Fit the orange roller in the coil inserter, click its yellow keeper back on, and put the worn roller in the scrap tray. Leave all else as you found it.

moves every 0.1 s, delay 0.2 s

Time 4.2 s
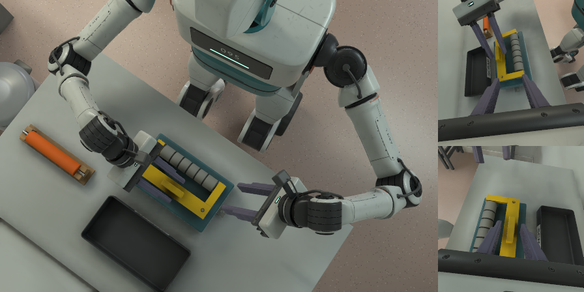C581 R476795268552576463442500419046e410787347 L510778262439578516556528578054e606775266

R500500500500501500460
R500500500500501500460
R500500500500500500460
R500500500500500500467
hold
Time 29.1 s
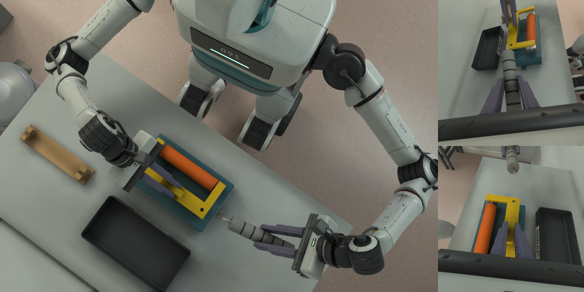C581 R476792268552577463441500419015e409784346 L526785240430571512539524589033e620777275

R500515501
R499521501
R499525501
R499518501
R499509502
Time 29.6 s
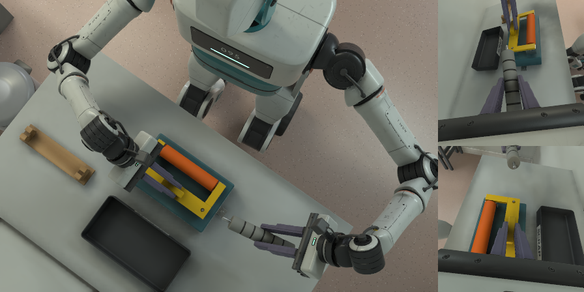C581 R476796268553575461442499419015e409787348 L526785240430571512539524589033e620777275

R499503502
R499497502 L500499500
R499496502
hold
hold
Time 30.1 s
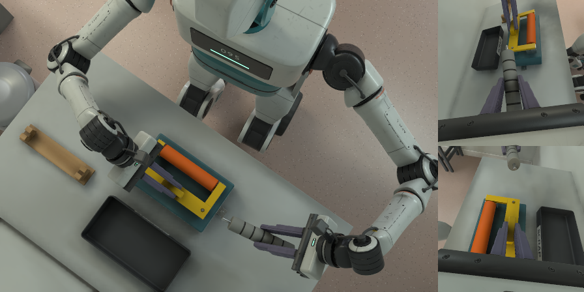C581 R476796268554575461442500419015e409788348 L526785240430571512539524589033e620778275

R499498501
R499500501502500502519
hold
hold
hold
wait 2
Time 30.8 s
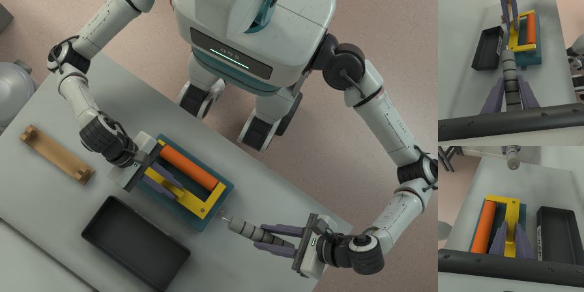C581 R476796268554575461441500419030e409788348 L526785240430571512539524589033e620777275

R499499501500500501507 L498499500
R495489504 L487500499500500499500
R489478508500500500505 L475501498501500498500
R479470515 L462502498501500497500
R471467521 L453503498501500497500
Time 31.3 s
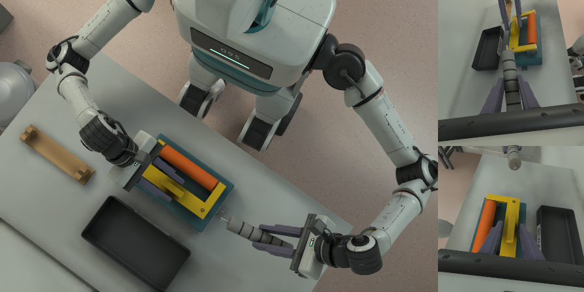C581 R475794269552576462442500419041e409786347 L524785240431571512539523589033e618778274

R464470525 L448503498501500497500
R462475527 L448503497501500497500
R462477527 L448503497501500496500
R464478526 L448503497501500496500
R472483520e488484520 L447503497501500497500
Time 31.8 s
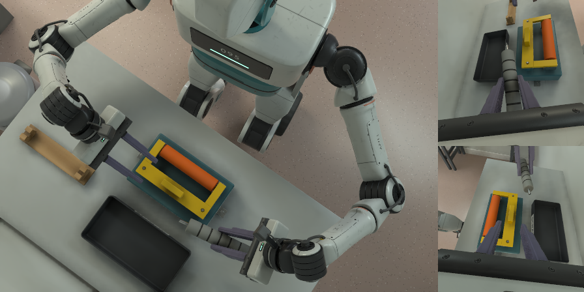C581 R458778280552576462441500419046e401778356 L499787239436575514541518589033e594778262

R482489514e491487516 L448504497501500497500
R491495507 L449509497501500497500
L451515497501499498500
L456522497501499499500
L462526497
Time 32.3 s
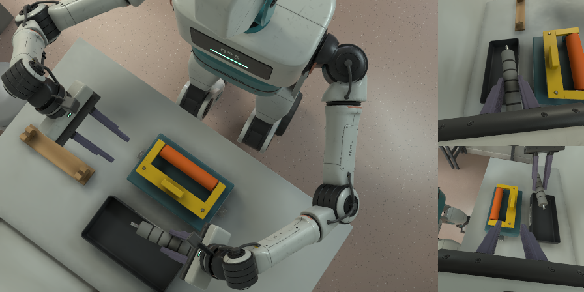C581 R445770290552576462442500419046e395772366 L470790237442580517543512589033e566772259

R500500500 L472524498500500500500
L483519498
L492509498
hold
L501500500
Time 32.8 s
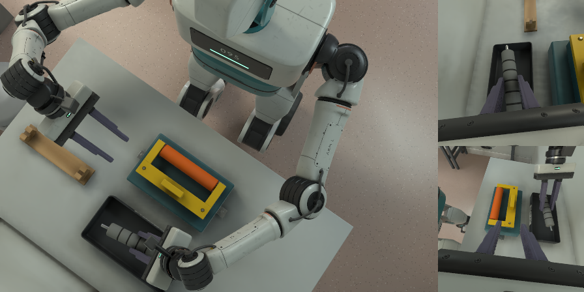C581 R445770290552576462442500419046e395772366 L451803236444581518543510590033e549772262

hold
L500501500
L499507500499504501500
L499516500497508502500
L499522499496510503500
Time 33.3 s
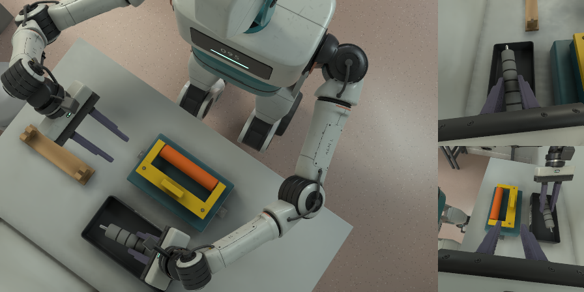C581 R445770290552576462442500419046e395772366 L451804236444581518543510590033e549773263

L499524500497510503500
L499521500498507502500
L499517500499503500512
L500508500499501500500
L500502500
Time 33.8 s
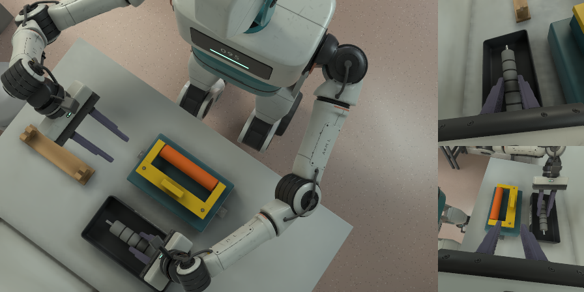C581 R445770290552576462442500419046e395772366 L450815236444579523556517581033e548777264

hold
L500499500
L501489500
L503478499
L507468499
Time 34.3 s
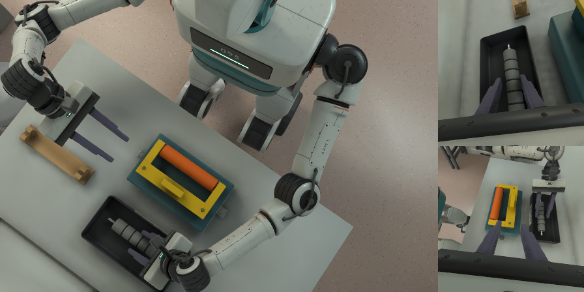C581 R445770290552576462442500419046e395772366 L450817236444580523557518580045e548778264

L512462501500500500505
L521461504
L528465507500500500508
L530469508e521497493
L528473507
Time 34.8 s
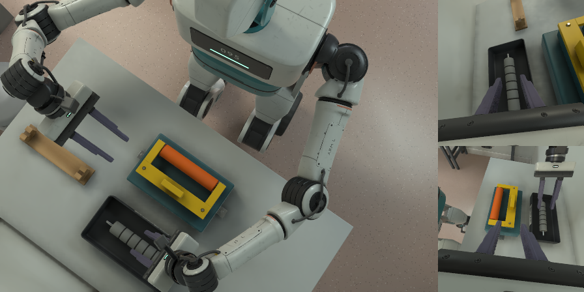C581 R445770290552576462442500419046e395772366 L456800236444580522557518580045e552771261

L521480506
L514486504
L507493502
hold
hold
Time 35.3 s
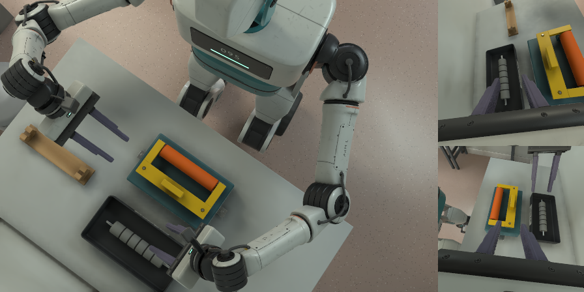C581 R445770290552576462442500419046e395772366 L469787240443579522557518580053e563770259

hold
hold
hold
hold
hold
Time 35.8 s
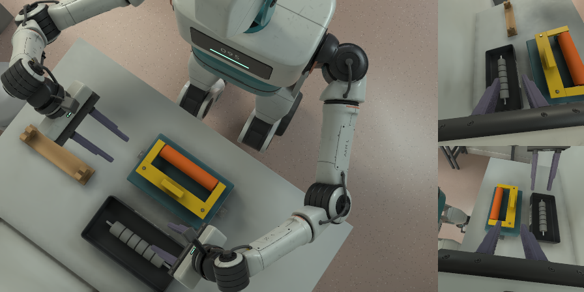C581 R445770290552576462442500419046e395772366 L469786240444580522557518580053e563770259

hold
hold
hold
hold
hold
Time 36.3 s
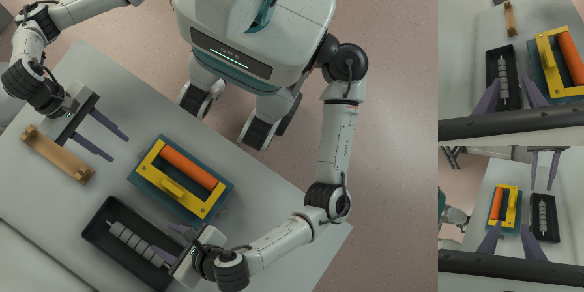C581 R445770290552576462442500419046e395772366 L469786240444580522557518580053e563770259

done
